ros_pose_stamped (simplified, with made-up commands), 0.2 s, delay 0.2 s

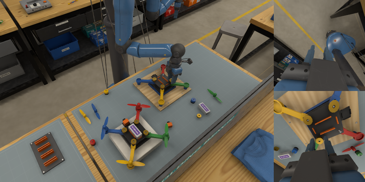R 351 -213 883, 0 0 -100, -70 71 0, 33. L 191 480 910, 0 0 -100, 18 -98 0, 33. Base. Camera 437 -993 1720, -23 58 -78, 93 38 0
right_pose: {position: {x: 0.3507, y: -0.2126, z: 0.8829}, orientation: {x: -0.381, y: 0.925, z: 0.000, w: 0.001}}
right_gripper: {position: 0.0332}
left_pose: {position: {x: 0.1907, y: 0.4802, z: 0.9101}, orientation: {x: 0.996, y: 0.090, z: -0.001, w: 0.000}}
left_gripper: {position: 0.0333}
base: {forward: 0.0000, left: 0.0000, turn_left: 0.000}

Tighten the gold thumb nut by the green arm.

right_pose: {position: {x: 0.3502, y: -0.2127, z: 0.8831}, orientation: {x: -0.738, y: 0.675, z: 0.000, w: 0.001}}
base: {forward: 0.0001, left: 0.0000, turn_left: 0.000}
